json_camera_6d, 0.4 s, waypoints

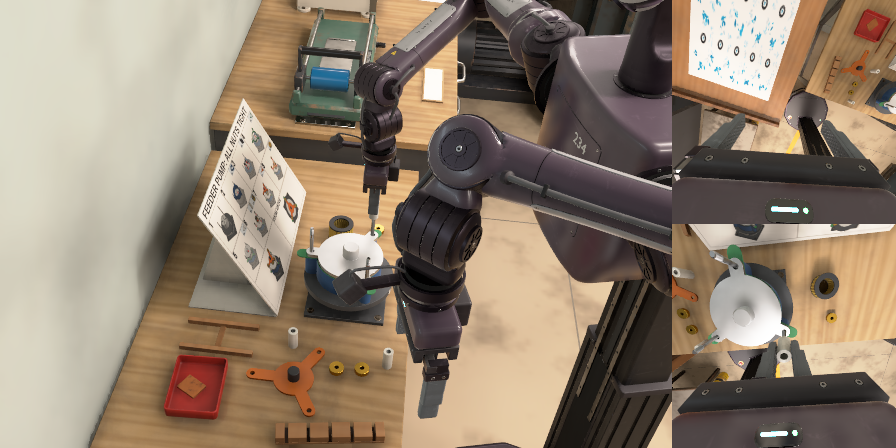R 79 -41 1631, -4 75 66, 12 -65 75, 19. L 91 160 888, -4 75 66, -14 -66 74, 110. Base. Camera 1245, 4 -75 -66
{"right": {"position": [0.079, -0.041, 1.631], "rotation": [-0.993, -0.103, 0.064, 0.116, -0.652, 0.749], "gripper": 0.019}, "left": {"position": [0.091, 0.160, 0.888], "rotation": [-0.989, 0.067, -0.130, -0.142, -0.658, 0.740], "gripper": 0.110}, "base": [0.000, 0.000, 0.000]}

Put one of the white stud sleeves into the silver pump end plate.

{"right": {"position": [0.078, -0.037, 1.635], "rotation": [-0.992, -0.106, 0.061, 0.116, -0.652, 0.749], "gripper": 0.000}, "left": {"position": [0.091, 0.160, 0.888], "rotation": [-0.989, 0.068, -0.129, -0.142, -0.657, 0.740], "gripper": 0.110}, "base": [0.000, 0.000, 0.000]}
